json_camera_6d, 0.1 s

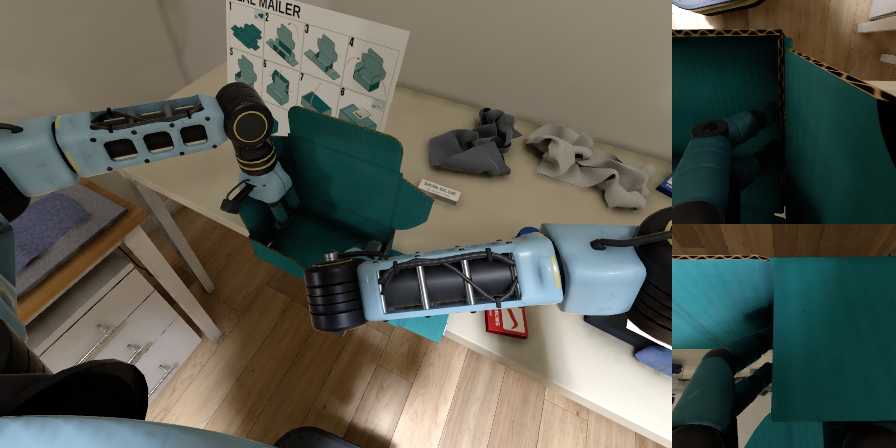R 70 74 570, 31 -1 95, -88 -37 28, 0, tips 18 -6 131, 19 8 130, -19 2 128, -19 -13 130. L -112 -9 623, 6 64 77, -87 -34 36, 6, tips 18 15 129, 19 -7 129, -19 -7 128, -19 13 128. Base. Head 20 52. Camera 1304, 0 -62 -79
{"right": {"position": [0.070, 0.074, 0.570], "rotation": [-0.354, 0.927, 0.122, -0.883, -0.374, 0.284], "gripper": 0.000, "thumb": [0.018, -0.006, 0.131], "index": [0.019, 0.008, 0.130], "middle": [-0.019, 0.002, 0.128], "ring": [-0.019, -0.013, 0.130]}, "left": {"position": [-0.112, -0.009, 0.623], "rotation": [-0.491, 0.691, -0.530, -0.869, -0.344, 0.356], "gripper": 0.006, "thumb": [0.018, 0.015, 0.129], "index": [0.019, -0.007, 0.129], "middle": [-0.019, -0.007, 0.128], "ring": [-0.019, 0.013, 0.128]}, "base": [0.000, 0.000, 0.000], "head": [0.351, 0.907]}

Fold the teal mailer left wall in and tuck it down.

{"right": {"position": [0.072, 0.075, 0.573], "rotation": [-0.354, 0.928, 0.117, -0.882, -0.373, 0.287], "gripper": 0.000, "thumb": [0.018, 0.002, 0.128], "index": [0.019, -0.005, 0.124], "middle": [-0.018, -0.002, 0.126], "ring": [-0.018, -0.007, 0.128]}, "left": {"position": [-0.114, 0.002, 0.633], "rotation": [-0.492, 0.687, -0.536, -0.869, -0.345, 0.356], "gripper": 0.000, "thumb": [0.018, 0.015, 0.129], "index": [0.019, -0.001, 0.126], "middle": [-0.019, -0.004, 0.127], "ring": [-0.019, 0.010, 0.128]}, "base": [0.000, 0.000, 0.000], "head": [0.351, 0.907]}
